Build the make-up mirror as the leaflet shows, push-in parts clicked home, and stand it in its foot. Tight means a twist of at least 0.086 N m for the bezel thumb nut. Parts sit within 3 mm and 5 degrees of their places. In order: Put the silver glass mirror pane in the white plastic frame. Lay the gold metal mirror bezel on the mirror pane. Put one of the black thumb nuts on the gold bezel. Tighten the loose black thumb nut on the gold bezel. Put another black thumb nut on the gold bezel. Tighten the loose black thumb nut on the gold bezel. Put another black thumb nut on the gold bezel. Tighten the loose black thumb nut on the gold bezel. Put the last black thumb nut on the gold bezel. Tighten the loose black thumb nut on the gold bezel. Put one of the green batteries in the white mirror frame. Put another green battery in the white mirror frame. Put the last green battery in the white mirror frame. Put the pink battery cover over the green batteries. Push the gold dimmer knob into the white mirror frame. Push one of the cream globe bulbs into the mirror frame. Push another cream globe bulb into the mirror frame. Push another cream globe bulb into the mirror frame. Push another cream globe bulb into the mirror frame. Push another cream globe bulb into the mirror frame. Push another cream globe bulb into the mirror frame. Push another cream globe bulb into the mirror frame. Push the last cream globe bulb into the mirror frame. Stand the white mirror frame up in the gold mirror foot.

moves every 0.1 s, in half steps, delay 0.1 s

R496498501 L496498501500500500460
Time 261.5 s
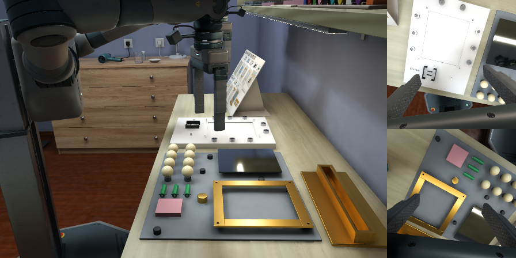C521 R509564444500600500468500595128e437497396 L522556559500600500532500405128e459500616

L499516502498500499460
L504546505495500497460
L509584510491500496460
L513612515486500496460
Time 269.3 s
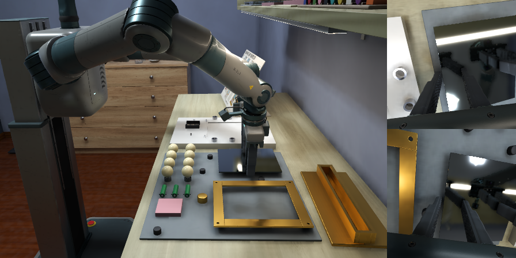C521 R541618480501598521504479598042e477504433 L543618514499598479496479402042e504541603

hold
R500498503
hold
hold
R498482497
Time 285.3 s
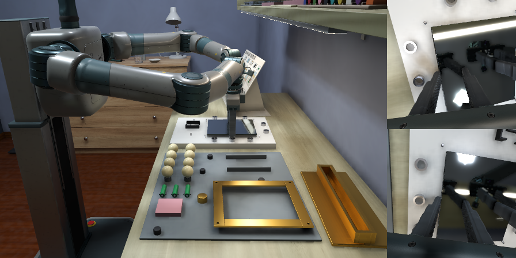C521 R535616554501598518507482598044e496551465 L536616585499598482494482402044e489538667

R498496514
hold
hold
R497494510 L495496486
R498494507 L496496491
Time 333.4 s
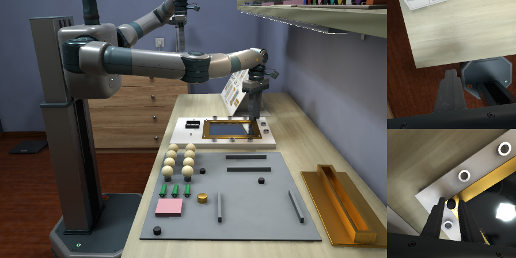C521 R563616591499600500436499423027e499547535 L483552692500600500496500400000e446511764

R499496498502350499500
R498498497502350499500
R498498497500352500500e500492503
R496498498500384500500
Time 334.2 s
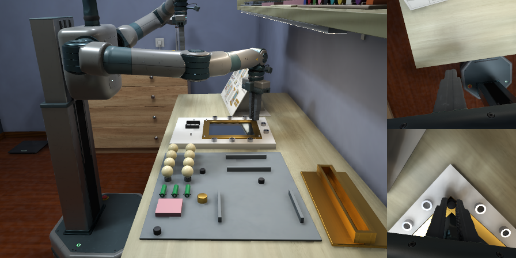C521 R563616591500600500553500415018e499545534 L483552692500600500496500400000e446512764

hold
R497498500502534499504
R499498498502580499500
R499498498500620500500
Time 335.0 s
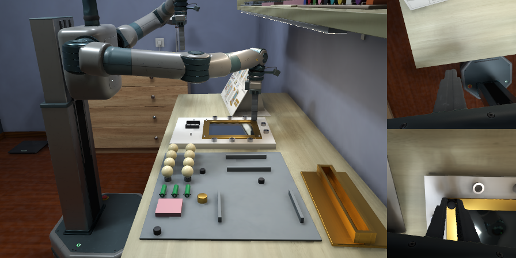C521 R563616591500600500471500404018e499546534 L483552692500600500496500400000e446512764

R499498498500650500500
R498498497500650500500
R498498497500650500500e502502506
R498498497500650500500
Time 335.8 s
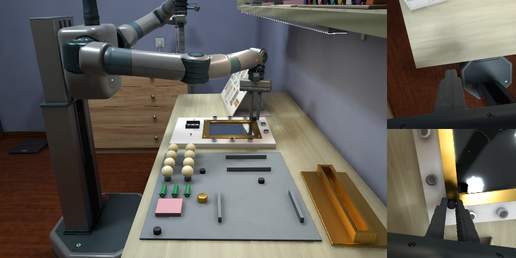C521 R563616592500600500409500541018e499548534 L483552693500600500496500400000e446511764

R496496498500650500500
R496496498500650500500
R496496498500650500500
R496496498500650500500e500506507
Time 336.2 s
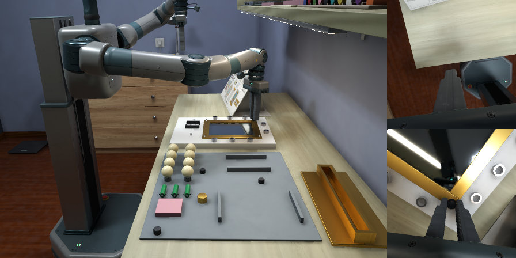C521 R563616591500600500470500596018e499549535 L483552692500600500496500400000e446511764

R496496498500650500500
R496496498500650500500
R496496498500650500500
R496496498500650500500e499510508
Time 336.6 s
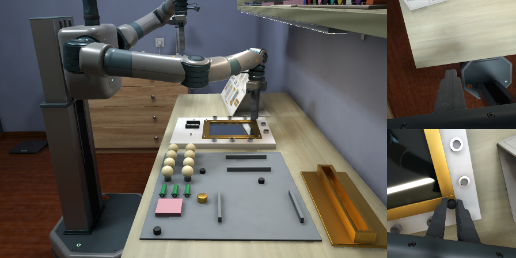C521 R563616591500600500552500585018e499550535 L483552692500600500496500400000e446511764

R497496500500650500500
R497496500500650500500
R497496500500650500500e497512510
R497496500502650499500
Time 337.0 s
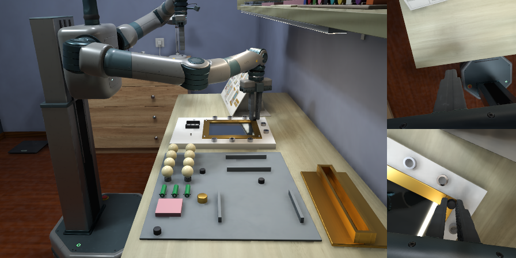C521 R563616591500600500599500517018e499552535 L483552692500600500496500400000e446511764

R497496500502630499500
R497496500502586499500
hold
hold
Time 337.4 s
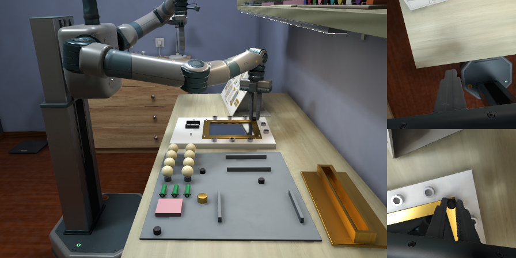C521 R563616591500600500588500453018e498554536 L483552692500600500496500400000e446511764

hold
R497496500500500500500
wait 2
R497496500500452500510e502488503
R497496500500406500509
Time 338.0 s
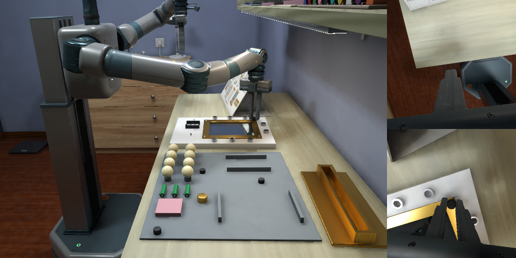C521 R563616591500600500587500450018e498555536 L483552692500600500496500400000e445511764

R498496497500368500500
R498498497500356500500
R498498497500352500500e502488503
R498498497500352500500
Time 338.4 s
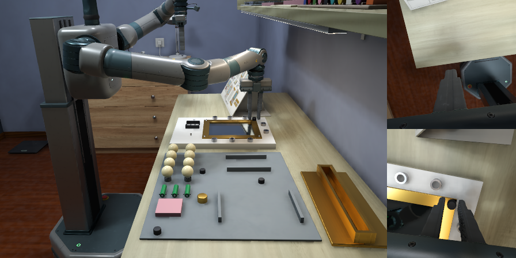C521 R563616592500600500600500509027e499553535 L483552693500600500496500400000e446511764

R498498497500352500500
R497498500501352502500e502488506
R497498500500352500500
R499498498500352500500
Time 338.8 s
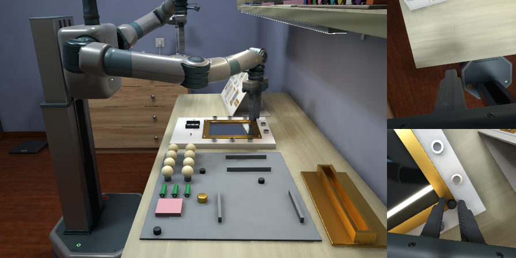C521 R563616591500600500560500580027e499551535 L483552692500600500496500400000e446511764

R499498498500352500500
R498498497500350500500e502492506
R497498500500350500500
R499498498500350500500
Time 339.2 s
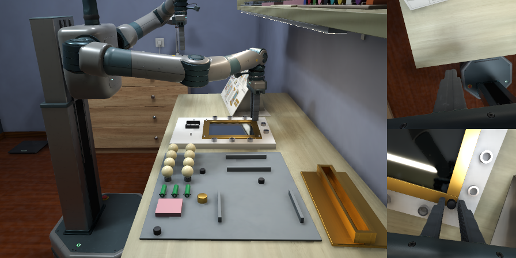C521 R563616591500600500481500598027e499550535 L483552692500600500496500400000e446511764

R497498500500352500500e501492504
R496498498500352500500
R496498498500352500500
R498498497500358500500
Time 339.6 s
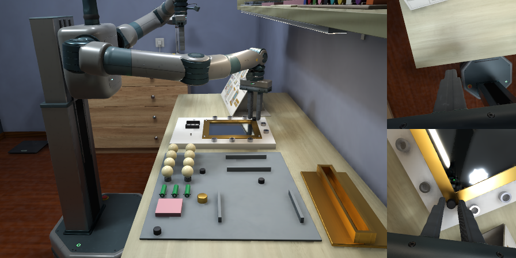C521 R563616592500600500414500551027e499548535 L483552692500600500496500400000e446511764

R499498498502398499500e501496504
R499498498502444499484
hold
R496498498500494500500
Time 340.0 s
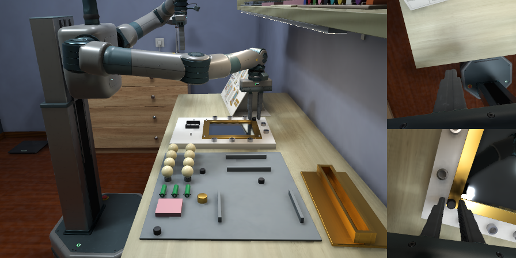C521 R563616591500600500401500490018e499547534 L483552692500600500496500400000e446511764

hold
R496498498500506500500
R496498498500544500504
R496498498500588500500
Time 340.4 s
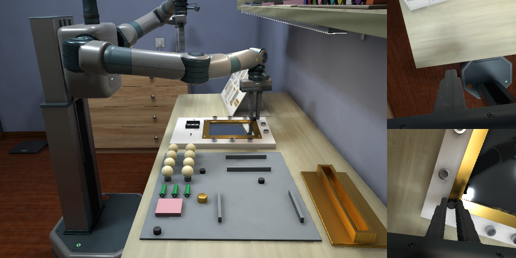C521 R563616591500600500401500488018e499547534 L483552692500600500496500400000e445511764

R496498498500622500500e503502508
R496498498500636500500
R496498498501642502500
R496498498501642502500
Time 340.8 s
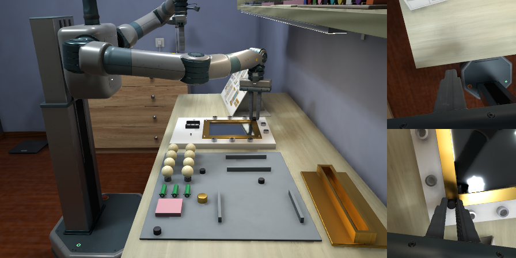C521 R563616591500600500410500543018e499547534 L483552692500600500496500400000e446511764

R496498498501642502500
R496498498500642500500e500510510
R496498498500642500500
R496498498501642502500
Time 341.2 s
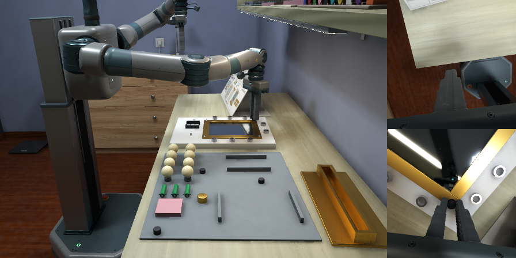C521 R563616591500600500468500595018e499549534 L483552692500600500496500400000e446512764

R497498500501642502500e500506510
R497498500500640500500
R497498500500624500500
R496498498500602500500
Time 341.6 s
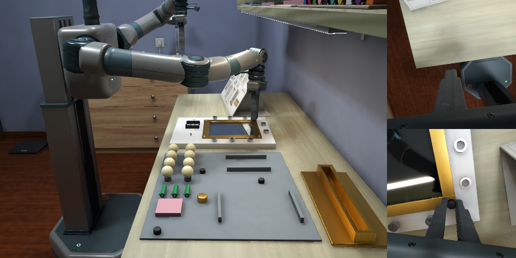C521 R563616591500600500546500589018e499550535 L483552692500600500496500400000e446511764

R496498498500578500500
R496498498500560500500
R496498498500544500500
R497498500500532500500
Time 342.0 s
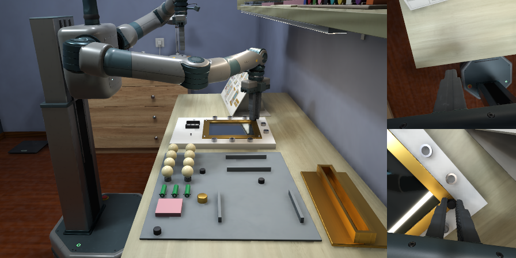C521 R563616591500600500583500555018e499552535 L483552692500600500496500400000e446511764

hold
hold
hold
hold
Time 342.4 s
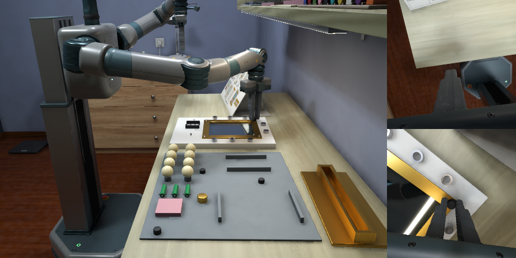C521 R563616591500600500590500544018e499552535 L483552692500600500496500400000e446511764

R498498497502496499511
R498498497502492499500
R498498497500490500500
hold
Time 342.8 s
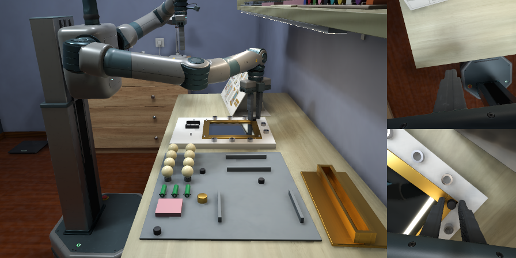C521 R563616591500600500589500545029e498552535 L483552692500600500496500400000e446511764

hold
hold
hold
hold
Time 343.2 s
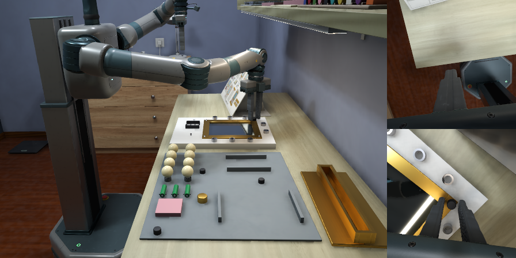C521 R563616591500600500588500548029e499552535 L483552692500600500496500400000e446511764

hold
R496468495e502480499
R492440489502496499503e504466489
R478426464502474499500e499458456
R462438436501448502500
R447462404501422502500
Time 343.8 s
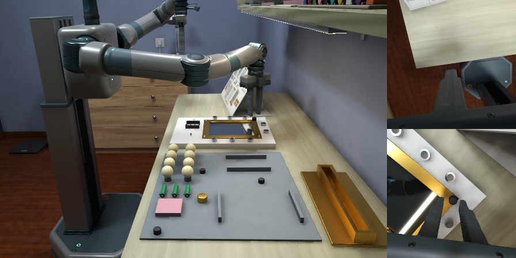C521 R562609590500600500586500551032e499548532 L483552693500600500496500400000e446511764

R437480387501406502500
R430492378500398500500
R427498374500396500500
R427500374500394500500
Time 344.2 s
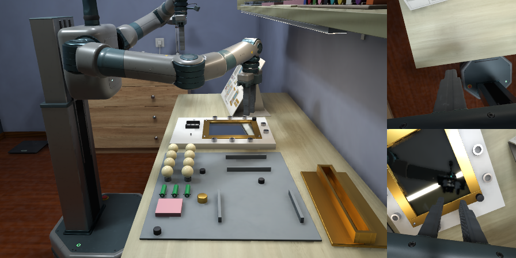C521 R553604573501600500553499585032e493547513 L483552692500600500496500400000e446512764

R427500374498394501500e432498381
R427500374500394503500e430492388
R427500374500396503500
R427500374500396503500
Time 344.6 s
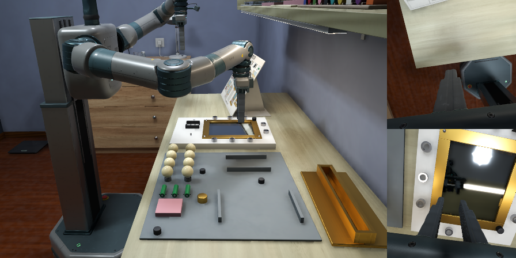C521 R542604553501600500496500600032e482546492 L483552692500600500496500400000e445511764

R428500376500394500500
R428500376500394500500
R428500376500394500500
R428498376498394501500e404486420
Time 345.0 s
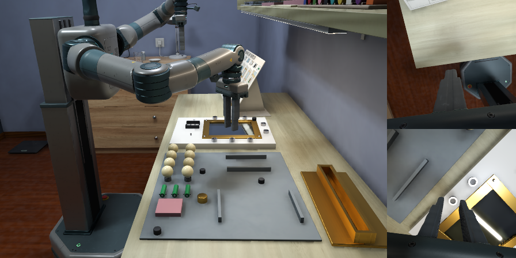C521 R531605533501600501440500580032e468546474 L483552692500600500496500400000e446512764

R428498376498394501500
R428498376500394500500
R428500376500396500500
R428500376500396500500
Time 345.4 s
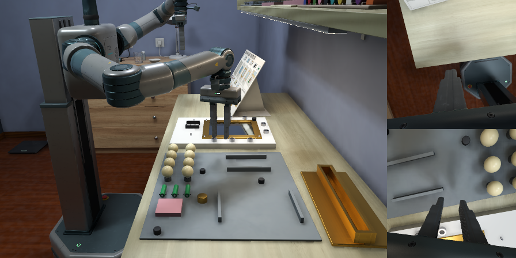C521 R519605512500600501405500533032e451544461 L483552692500600500496500400000e446511764

R430502378500396500500
R437518390500404500500
R445536408499418498500
R463554438499444498500
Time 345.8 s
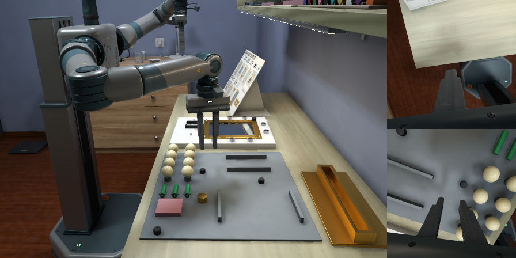C521 R508606492500600501403500475032e433543452 L483552692500600500496500400000e446511764

R479562466
R490546487
R496526498
hold
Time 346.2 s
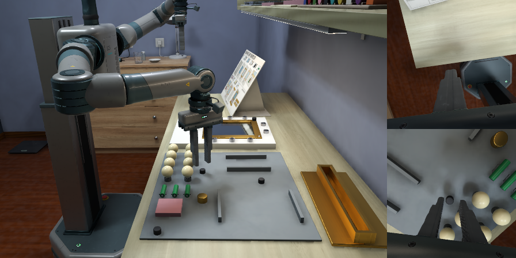C521 R504615484500600501412501453032e426545449 L483552692500600500496500400000e446511764

hold
hold
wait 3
R501496504
hold
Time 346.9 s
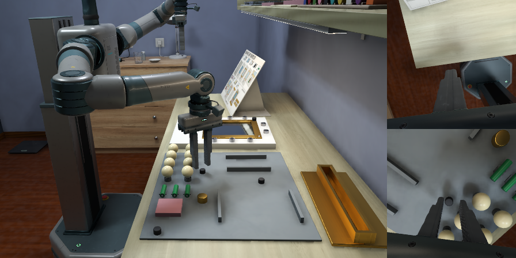C521 R504616484500600501412501453032e425545449 L483552692500600500496500400000e446511764

hold
hold
hold
R500502503498490501497
R501506504498480501500
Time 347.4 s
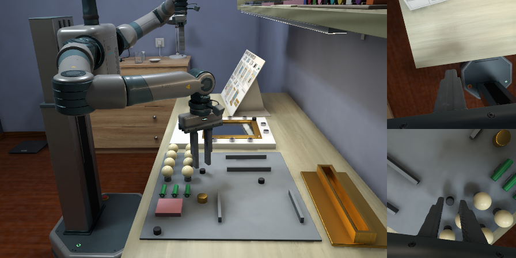C521 R504616484500600501412501453032e426545449 L483552692500600500496500400000e446511764

R502516506498476501500
R502524506500480500500e507502502
R501530504500488500500
R498530501
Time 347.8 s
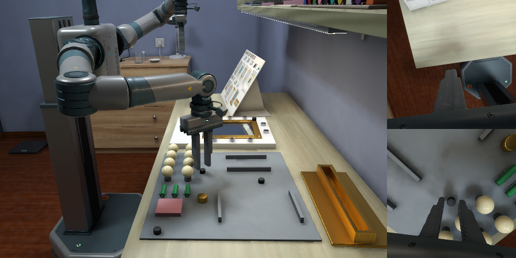C521 R505618485500600500418500443029e427546450 L483552692500600500496500400000e446511764

R498522501
hold
hold
hold
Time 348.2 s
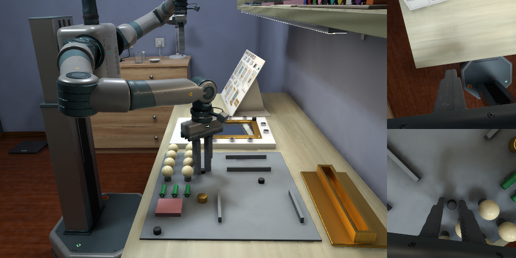C521 R505622485499600500419500441029e428546450 L483552692500600500496500400000e446511764

R497498500499500498481
hold
hold
hold
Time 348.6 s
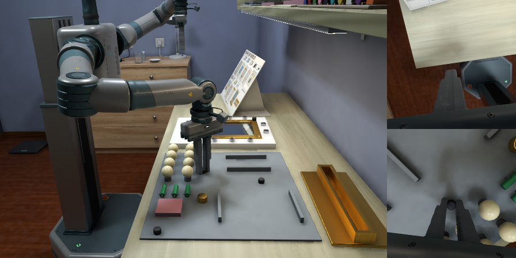C521 R505622485500600500419500441018e427546450 L483552692500600500496500400000e446511764

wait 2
R498466501
R498436504500498500500
R500404520500494500500
R500396543501488502500
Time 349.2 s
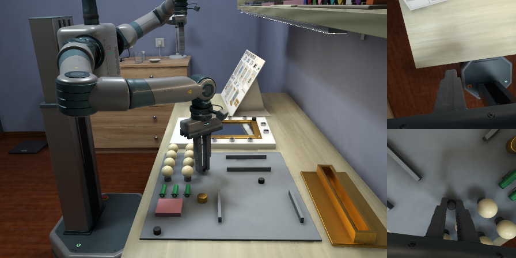C521 R505619485500600500419500441018e427545450 L483552692500600500496500400000e446511764

R504420578501466502500
R505452606500444500500
R506480631500428500500e576500530
R506492641500424500500
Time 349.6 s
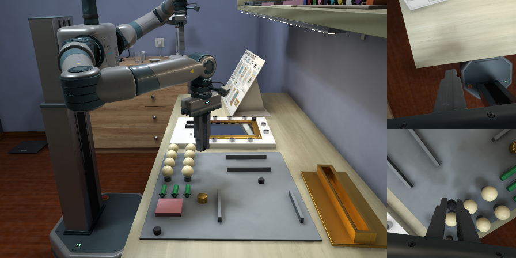C521 R505605495500600500429500429018e432543451 L482552692500600500496500400000e446511764

R506496644501426502500
R504498645501428502500
R504500645501428502500
R504500645502428499500e599510568
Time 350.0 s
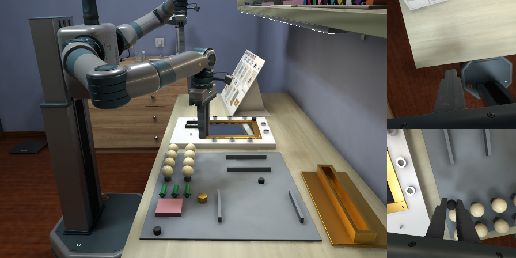C521 R506604518500600499465499406018e447544458 L483552692500600500496500400000e446511764

R506498644502428499500e600508575
R506498644502428499500e600504582
R506498644500428500500e601502589
R506498644500426500500
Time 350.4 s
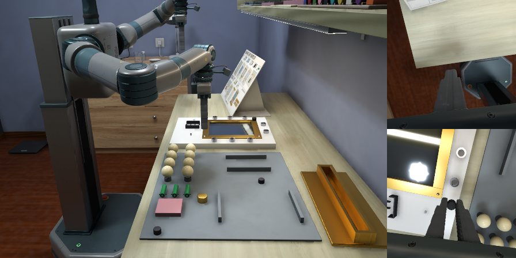C521 R508604542500600500505500400018e463545470 L483552692500600500496500400000e446511764

R506496644501426502500
R506498644503428500500
R506498644503428500500
R505500642502428499500
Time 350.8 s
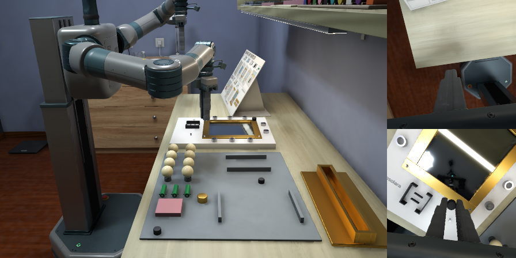C521 R509604566499600499546500411018e479545487 L483552692500600500496500400000e446511764

R506510634502430499500
R505524619502436499500
R503542586502456499500
R500554550502476499500
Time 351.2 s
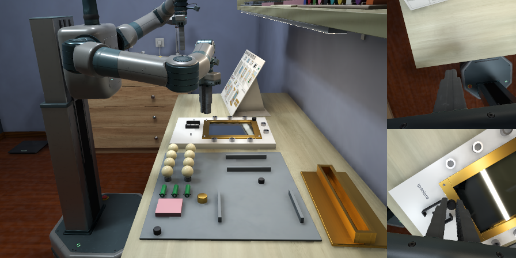C521 R510606588499600499577500436018e491547506 L483552693500600500496500400000e446511764

R499546521
hold
hold
hold
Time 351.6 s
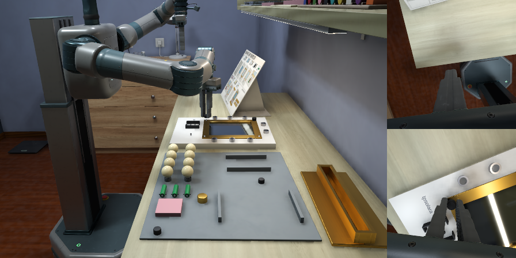C521 R510613595500600500583500444018e492551512 L483552692500600500496500400000e446511764

hold
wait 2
R498498497
R496498495
R496498495
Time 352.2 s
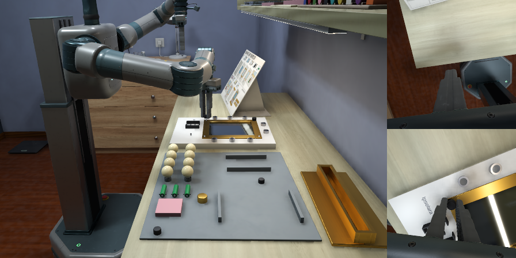C521 R510614595500600500583500444018e492552512 L483552692500600500496500400000e446511764

hold
hold
hold
R499502498
R500504497
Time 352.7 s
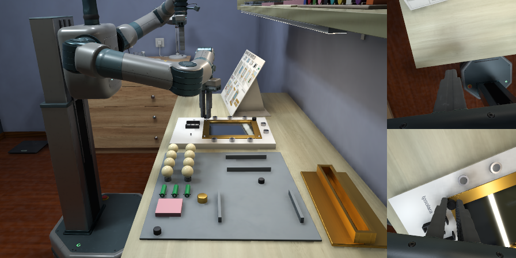C521 R510614595500600500583500444018e492552512 L483552692500600500496500400000e446511764

R500508497
R500510497
R499510498
R499510498
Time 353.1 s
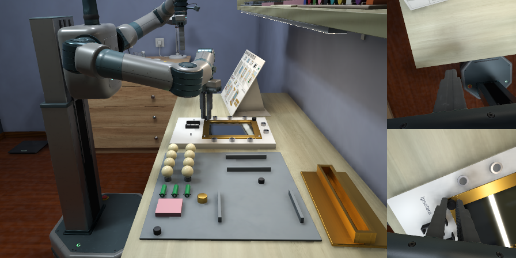C521 R510615595500600500583500444018e492552512 L483552692500600500496500400000e446511764

hold
R499498498
hold
hold
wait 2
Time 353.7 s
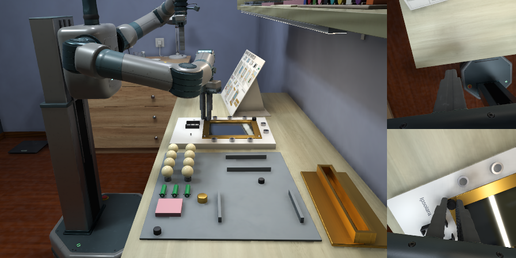C521 R510616595500600500583500444018e492553512 L483552692500600500496500400000e446511764

hold
R499500498500500500504
R499500498500508500500
R499502498500546500500
R499502498500592500500
R499502498500628500500
R499502498500646500500
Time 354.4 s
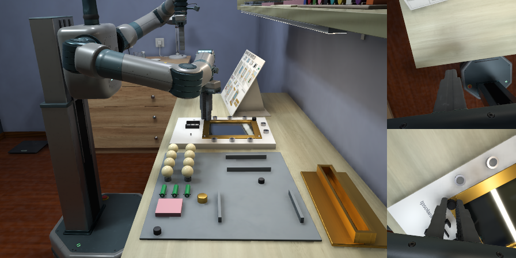C521 R510616595500600500570500429018e492554512 L483552692500600500496500400000e446511764

R499502498500652500500
R499500498499652498500
R499500498499652498500
R499500498499646498500
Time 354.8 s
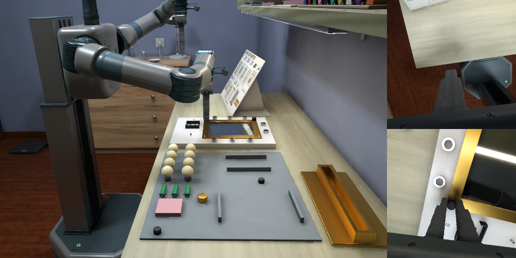C521 R510616595499600500495500400018e491557512 L483552692500600500496500400000e446511764

R499500498500620500500
R499500498500590500500
R499500498500566500500
R499500498499556498500
